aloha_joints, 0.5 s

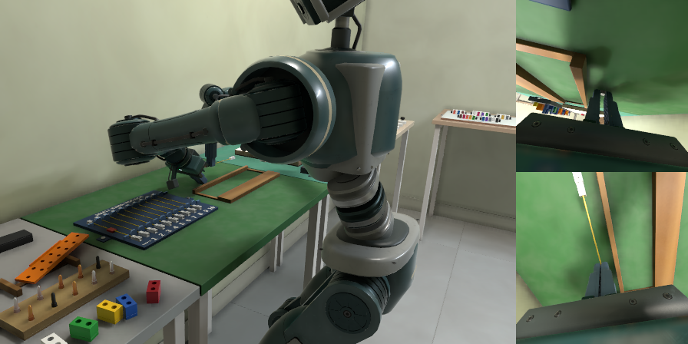R joints 71 41 -74 97 -103 94 143, 480 -187 62, 0 1 -100, -100 0 0, 1. L joints 73 10 -97 73 108 -37 136, 483 -141 16, -1 -72 -69, 100 -1 0, 9. Torso joints 349. Base. Camera -275 868 446, 46 -83 -30, -87 -49 4
[1.282, 0.178, -1.684, 1.272, 1.880, -0.650, 2.381, 0.08, 1.243, 0.716, -1.296, 1.688, -1.802, 1.644, 2.503, 0.01, 0.349, 0.000, 0.000, 0.000]

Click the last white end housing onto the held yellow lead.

[1.350, 0.208, -1.697, 1.363, 1.868, -0.655, 2.473, 0.00, 1.244, 0.716, -1.296, 1.689, -1.802, 1.645, 2.504, 0.00, 0.349, 0.000, 0.000, 0.000]
